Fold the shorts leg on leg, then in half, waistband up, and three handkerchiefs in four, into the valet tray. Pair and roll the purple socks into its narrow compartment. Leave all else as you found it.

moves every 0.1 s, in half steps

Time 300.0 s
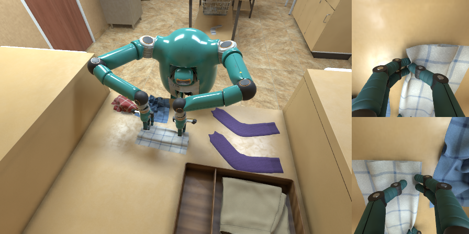C550 R453715413500600502521498598016t500483646i512516647m488518647e394637452 L501717403501600504479504402000t500505643i512493646m488493646e573640403

R501494503496500500500t500495500i500503499m500501499 Li500500501m500500501
R502496505496500500500t500495500i500505500m500503500 Lt500503501
R502496505497500501500t500495500i500505500m500505500 Li500499500
R502498505497500501500t500494500i500506500m500506500 Lt500503502m500499500
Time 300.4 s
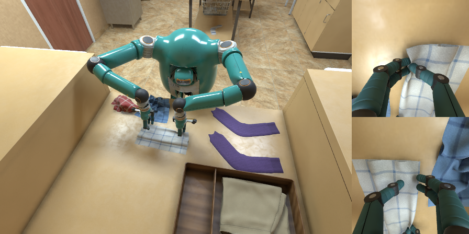C550 R454714414500600499521501598026t500477646i512521647m488521647e393636453 L501717403501600504479504402000t500506643i512493646m488493646e573640403

R500498504
R499500502
hold
Li500499501
hold
R501502503500498500500 Lm500499501
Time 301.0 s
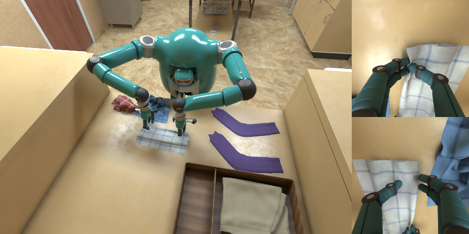C550 R454714414500600499521501598033t500474646i512525647m488524647e393636454 L501717403501600504479504402000t500506643i512492646m488492646e573640403

R503504508500494500500
R501508512500490500500
R501512507
R501514503
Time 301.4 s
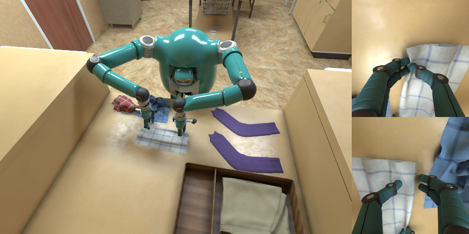C550 R454715416500600499517502599033t500474646i512525647m488524647e393637454 L501717403501600504479504402000t500506644i512492646m488492646e573640403

R500510500500498500500
hold
hold
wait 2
R500502500
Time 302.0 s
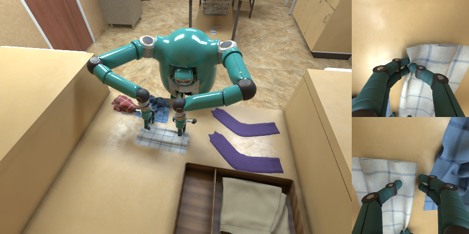C550 R454716416500600498515502599033t500474646i512525647m488524647e393637454 L501717403501600504479504402000t500506644i512492646m488492646e573640403

R500506500
R501508498
R501508498m500501500
hold
hold
R500506500
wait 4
Rt500502500i500499500m500499500
Rt500505499i500496499m500496499
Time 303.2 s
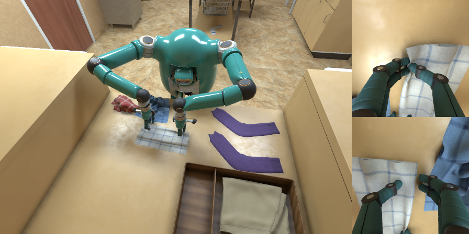C550 R454717416500600498515502599034t500474646i512525647m488525647e393638454 L501717403501600504479504402000t500506644i512492646m488492646e573640403

R500504500503500499500t500511497i500492498m500492498
Rt500517494i500486496m500486496
R500504500t500515495i500488497m500488497
Rt500513495i500489497m500489497
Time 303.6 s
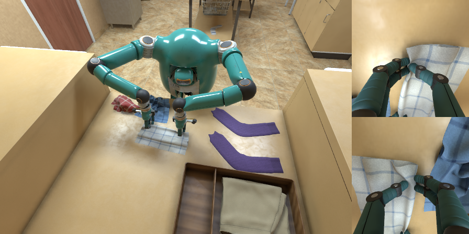C550 R454717416500600500515500599006t500490641i512513644m488513643e393638454 L501717403501600504479504402000t500506644i512492646m488492646e573640402

R501502498t500508498i500492498m500492498
R501504498t500503500i500495499m500496499
R498508499t500500502i500498501m500498501
R498508499t500498503i500500502m500500502
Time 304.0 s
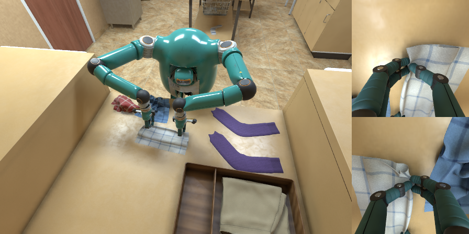C550 R454718416500600499515501599000t500495640i512508643m488508643e393638453 L501717403501600504479504402000t500506644i512492646m488492646e573640403

Rt500500501i500499501m500499501
R499508502503502499500t500500501
Rt500503500i500497500m500497500
R498508499502500501500
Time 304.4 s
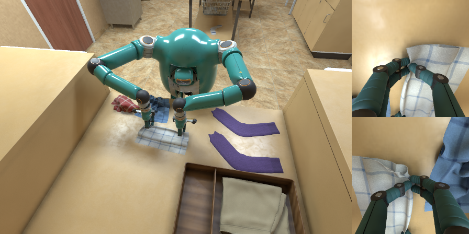C550 R454717416500600500516500599000t500495641i512507643m488507644e393638453 L501717403501600504479504402000t500506644i512492646m488492646e573640403

Rt500507497i500494498m500493498
R499506502t500510495i500491496m500490496
Rt500513493i500489495m500488495
Rt500513493i500489495m500488495
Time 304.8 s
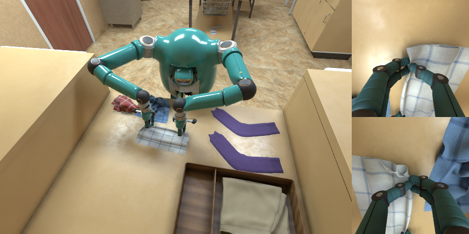C550 R454717416500600500516500599000t500496641i512506643m488506644e393638453 L501717403501600504479504402000t500506644i512492646m488492646e573640403

R497506501503500499500t500513493
Rt500513493i500489496m500488495
hold
hold
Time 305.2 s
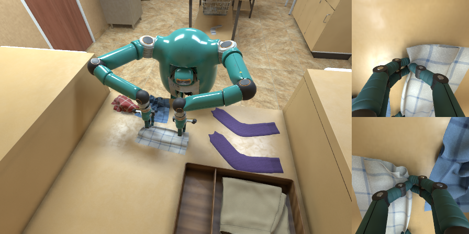C550 R454717416501600501516499599000t500496641i512504644m488506644e393638453 L501717403501600504479504402000t500506644i512492646m488492646e573640403

Rt500514493i500490495m500487495
hold
hold
Rt500514492m500486494
Ri500493496
hold
hold
Lt500499500i500502499m500502499
Lt500492497i500508497m500508497
Lt500485492i500514493m500514493
Lt500482490i500516492m500517492
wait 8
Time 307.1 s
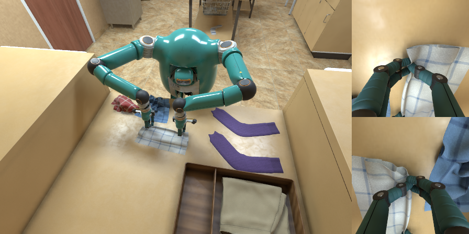C550 R454717416501600501516499599000t500497642i512500642m488506645e393638453 L501717403501600504479504402000t500504643i512494645m488494646e573640403

R500496500499502502500 L500494500497500501500
R500486500499506502500 L500484500496500500500
R498476499499506502500 L500474500495500502500t500483490
R499470497500506500500t500513493i500492496 L500472500
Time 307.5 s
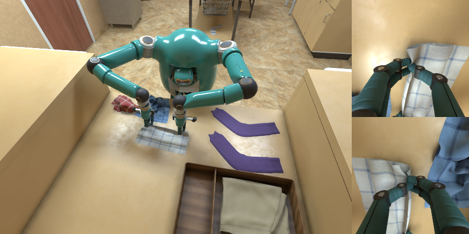C550 R454714416500600500519500598000t500499641i512500642m488505645e393637454 L501713402500600501479501402000t500504643i512494645m488494646e574638403

R498468495m500486493 L500472500497500501500
R499468493 L499472497
R498470490 L498470495
R498472490i500491496 L497470492
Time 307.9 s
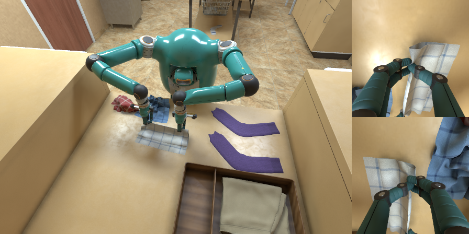C550 R454707414500600500521500598000t500499641i512501643m488506645e393633454 L501707402500600500479500402000t500504643i512494645m488494646e575634403

R496474489m500485493 L498474490
R498478490 L500478491
R499488493 L498486495
Rt500514492
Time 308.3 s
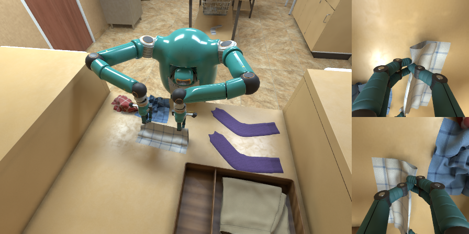C550 R453703412500600500521500598000t500499641i512500643m488505645e393631454 L501703400500600500479500402000t500504643i512494645m488494646e575632403

R500500500
hold
hold
hold
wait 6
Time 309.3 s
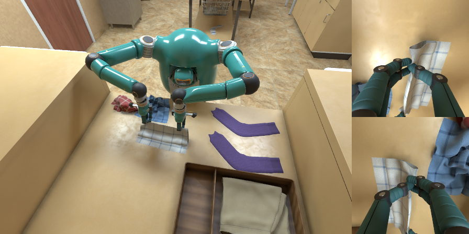C550 R453703412500600501521500598000t500499642i512500643m488506645e393631454 L501703400500600500479500402000t500504643i512494645m488494646e575632403

Ri500490495m500484492
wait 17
R499496497 L501496498
R497480487 L497478487
R495458475 L496458478
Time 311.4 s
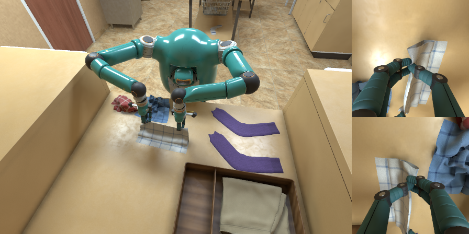C550 R453701411500600501521499598000t500499642i512500643m488505645e393631454 L500701399500600500479500402000t500504643i512494645m488494646e575631403

R495444470e511468496 L495444475
R494438472 L497438476
R496434478 L497432480
R496434482 L497434487
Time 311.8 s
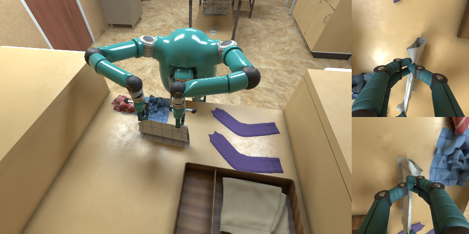C550 R452686405500600501521499598000t500499642i512500643m488505645e395624454 L499686394500600500479500402000t500504643i512494645m488494646e574625404

R498436486 L497436492
R498444490 L498444495
R500466496 L499466497
hold
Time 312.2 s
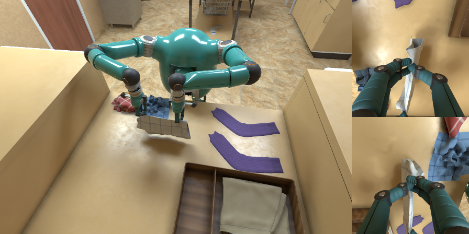C550 R451677403500600501521499598000t500499642i512500643m488505645e397620454 L499676393500600500479500402000t500504643i512494645m488494646e573620406

hold
hold
R500498500
hold
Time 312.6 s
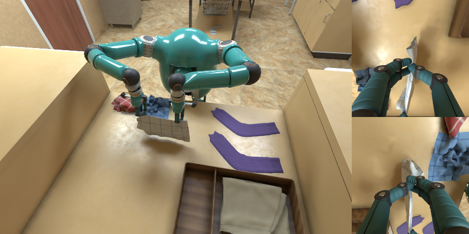C550 R451677403500600501521499598000t500499642i512500643m488505645e397620454 L499677393500600500479500402000t500504643i512494645m488494646e573620406

hold
hold
hold
hold
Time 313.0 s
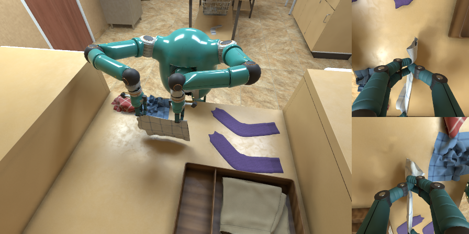C550 R451677403500600501521499598000t500499642i512500643m488505645e397620454 L499677393500600500479500402000t500504643i512494645m488494646e573620406

hold
hold
hold
hold
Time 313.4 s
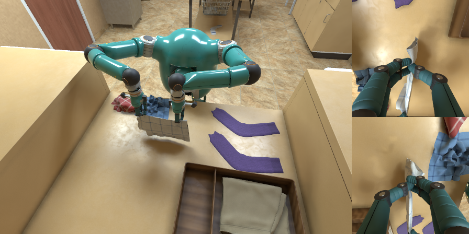C550 R451677403500600501521499598000t500499642i512500643m488505645e397620454 L499677393500600500479500402000t500504643i512494645m488494646e573620406

hold
hold
Rt500514492
hold
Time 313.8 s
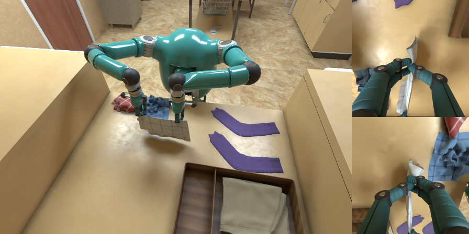C550 R451677403500600501521499598000t500500642i512500643m488504645e397620454 L499677393500600500479500402000t500504643i512494645m488494646e573620406

hold
hold
hold
hold
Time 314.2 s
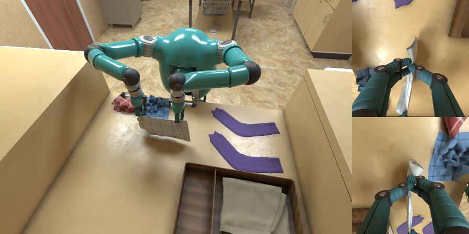C550 R451677403500600501521499598000t500500642i512500643m488504645e397620454 L499677393500600500479500402000t500504643i512494645m488494646e573620406

hold
hold
hold
hold
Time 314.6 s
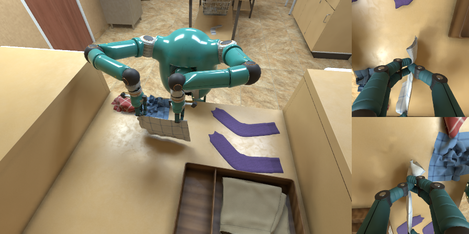C550 R451677403500600501521499598000t500500642i512500643m488504645e397620454 L499677393500600500479500402000t500504643i512494645m488494646e573620406

hold
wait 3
R504506518 L504504518
R507510535 L507510535
R507514535 L508514533
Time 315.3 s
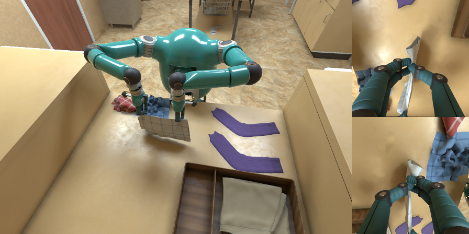C550 R452678407500600501521499598000t500500642i512500643m488504645e396620455 L500678396500600500479500402000t500504643i512494645m488494646e574620406

R504520522 L504520522
R500532504500500500500e497506501 L500530504
R497538492 L497538492
R497538483 L497540485
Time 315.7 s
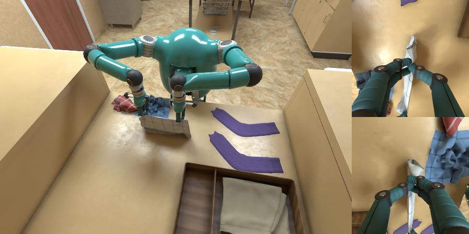C550 R453683409500600500521500598000t500500642i512500643m488504645e395622455 L500682399500600500479500402000t500504643i512494645m488494646e575623405

R497538480 L497538480
R495536475 L495536475
R494534472 L494534472
R494534468 L494532468
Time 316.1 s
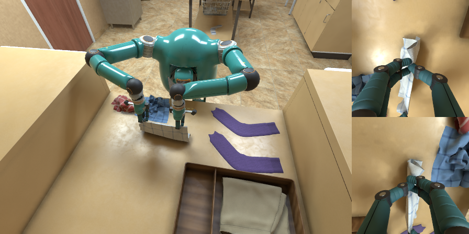C550 R452691404500600501521500598000t500500642i512500643m488504645e396627453 L499692393500600500479500402000t500504643i512494645m488494646e573627404

R493532465 L494532463e486514497
R492530462 L492532462
R492530462 L491530464
R491534464 L493532465
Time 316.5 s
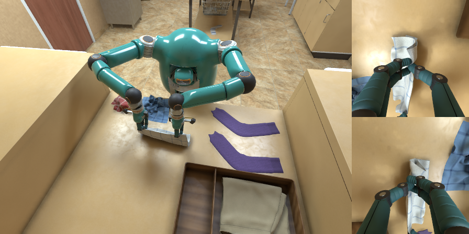C550 R450698396500600501521499598000t500500642i512500643m488504645e399631449 L497698386500600501479501402000t500504643i512494645m488494646e570631403

R493532465497500501500 L493532465
R494530468 L495530466497500501500
R494528468497500501500 L494530468
R494528468496500500500 L493530470497500501500
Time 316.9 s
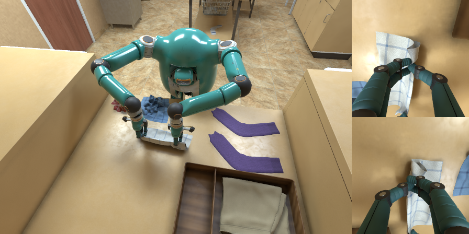C550 R448705389499600500521500598000t500500642i512500643m488504645e402635446 L496705378500600500479500402000t500504643i512494645m488494646e566636403

R493528470e513510488 L493528470
R493526470497500501500 L493526470497500501500
R495524470497500501500 L494524472496500500500
R496524473497500501500 L496524473
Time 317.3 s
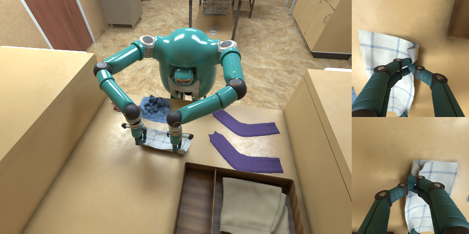C550 R447711382499600498521502598000t500500642i512500643m488504645e405638443 L495711372500600498479498402000t500504643i512494645m488494646e563640403

R495520475 L495520475
R497512485 L497512485
hold
hold
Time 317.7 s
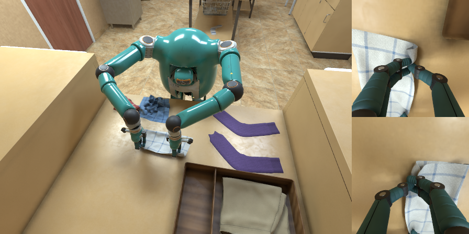C550 R446714379499600497521503598000t500500642i512500643m488504645e407640441 L494714368500600497479497402000t500504643i512494645m488494646e560642403

hold
hold
hold
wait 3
R499504493496500500500 L498504495495500502500
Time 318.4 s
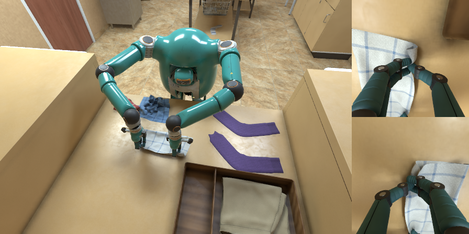C550 R446714379499600497521503598000t500500642i512500643m488504645e407640442 L494714368500600497479497402000t500504643i512494645m488494646e560642403

R498508486490500502500i500490495 L496508487492500503500
R497508485490500502500t500507496i500495498m500491495 L497506483490500502500t500489494i500509495m500510495
R496504482492500503500t500497501i500504501m500499499 L496502482490500502500t500500499i500501499m500501498
R495500479495500502500t500482504i500515503m500514501 L497502480t500515502i500488501m500488500
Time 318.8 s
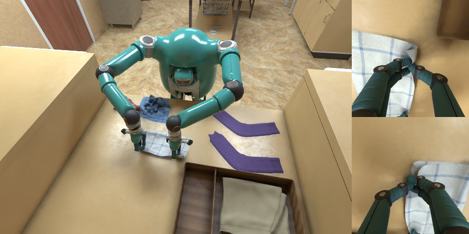C550 R445715375498600491521510597000t500499642i512502644m488504645e406641442 L493715365498600490479490403000t500505643i512494645m488493646e560642403

R496500478496500500500t500488504i500510503m500507502 L496502478497500501500t500510503i500493502m500494501
R495500475496500500500t500483503i500516503m500514502 L495500475497500501500t500517503i500486502m500486502
R496500473495500502500t500495501i500506501m500504501 L493498474495500502500t500506501i500494501m500494501
R496498473495500502500t500489500i500512500m500511500 L493498474495500502500t500509500i500490500m500490500
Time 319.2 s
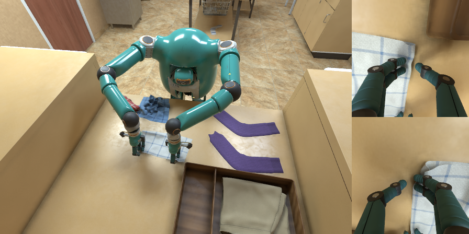C550 R444715370497599488521513597016t500482646i512516647m488516647e409642440 L492715360497599488479488403021t500520646i512482647m488482647e558643403

R495496475495500502500t500497500i500503500m500503500 L495496475495500502500t500502500i500497500m500497500
R497494485t500493500i500508500m500508500 L497494485496500500500t500505500i500495500m500495500
R498492495i500505500 L500492496m500497500
R497488501498500499500 L503488499m500497500
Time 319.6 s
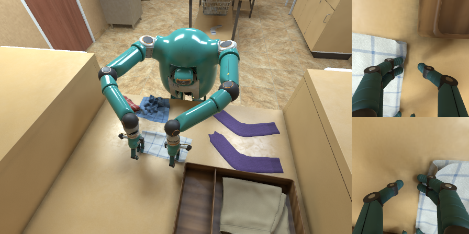C550 R444714367496599485520515597031t500476646i512523647m488523647e410642439 L491714357497599485479485403031t500525646i512476647m488476647e556642403

R496484503t500498500 L503482499t500502500i500498500m500498500
R496480504 L502478501
R497476505 L504476502
R496474507 L504474502
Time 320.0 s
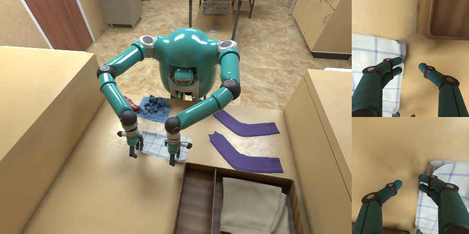C550 R443710367497599485520516597034t500474646i512525647m488525647e408640440 L492709356497599485480485403035t500527646i512475647m488475647e557640403

R494472508t500499500i500501500m500501500e493478505 L503474504m500499500
R495472509 L503472504
R497472510 L504474504
R496484507 L504484502
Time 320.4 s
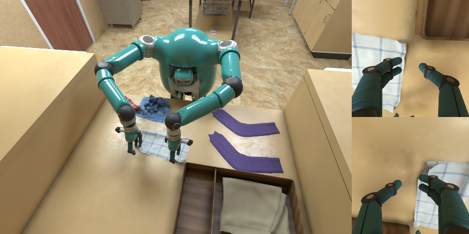C550 R442704369497599485520516597036t500473646i512526647m488526647e406636442 L493703357497599485480485403035t500527646i512475647m488474647e559637403

hold
hold
hold
R499506515 L504494509501510498500
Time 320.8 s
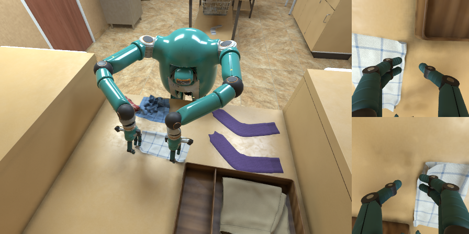C550 R442703369497599485520516597036t500473646i512526647m488526647e406635442 L493703357497599485480485403035t500527646i512475647m488474647e559636403

R495512531500502500500 L510488516502522496500
R492516538 L511486519504526497500
R494518538500502500500 L511488519504526497500
R495520531500504500500 L511490519504528496500
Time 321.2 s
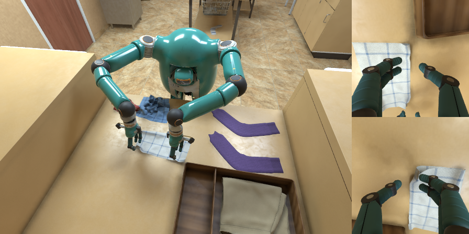C550 R441706377497599484522516596036t500473646i512526647m488526647e401636446 L495700361497599488463487408035t500527646i512475647m488474647e563635403

R494518524 L513490518503530495500
R497518514501502498500 L513494518503530495500
R497520505 L514498516504532496500
R499522502 L513500513504532496500
